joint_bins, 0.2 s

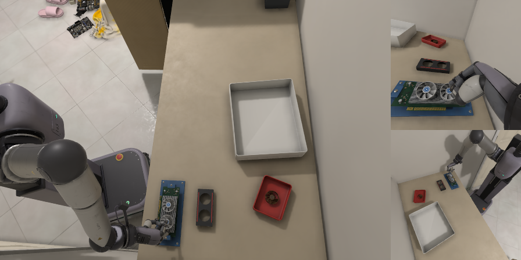R joints 132 18 -51 127 -53 64 77, 372 -395 80, 41 40 -82, 70 -71 0, 0, tips 17 37 72, 14 44 106, 5 36 65, -8 34 56. Torso joints 744. Base. Camera 540 -505 948, 2 41 -91, 95 -29 -10

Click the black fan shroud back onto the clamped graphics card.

128 128 128 128 128 128 128 166 125 98 147 131 152 126 127 155 154 128 128 128 128 128 128 128
